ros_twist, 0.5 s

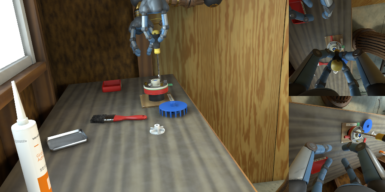R 633 -529 1142, 5 42 -91, 77 56 31, 53, tips 0 -36 178, 37 0 179, 0 36 179, -36 0 179. L 599 -352 1224, -1 0 -100, -85 -53 0, 26, tips 0 23 177, 23 1 177, 0 -23 177, -23 -1 178. Base. Camera 863 868 1383, -14 -94 -32, -98 18 -9

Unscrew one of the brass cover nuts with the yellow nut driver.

right_twist: {linear: {x: 0.000, y: 0.000, z: 0.000}, angular: {x: 0.00, y: 0.00, z: 0.00}}
right_gripper: {position: 0.053}
right_thumb: {thumb_x: 0.000, thumb_y: 0.000, thumb_z: 0.000}
right_index: {index_x: 0.000, index_y: 0.000, index_z: 0.000}
right_middle: {middle_x: 0.000, middle_y: 0.000, middle_z: 0.000}
right_ring: {ring_x: 0.000, ring_y: 0.000, ring_z: 0.000}
left_twist: {linear: {x: 0.000, y: 0.001, z: 0.000}, angular: {x: 0.00, y: -0.01, z: 1.71}}
left_gripper: {position: 0.011}
left_thumb: {thumb_x: 0.000, thumb_y: 0.000, thumb_z: 0.000}
left_index: {index_x: 0.000, index_y: 0.000, index_z: 0.000}
left_middle: {middle_x: 0.000, middle_y: 0.000, middle_z: 0.000}
left_ring: {ring_x: 0.000, ring_y: 0.000, ring_z: 0.000}
cmd_vel: {linear: {x: 0.000, y: 0.000}, angular: {z: 0.000}}
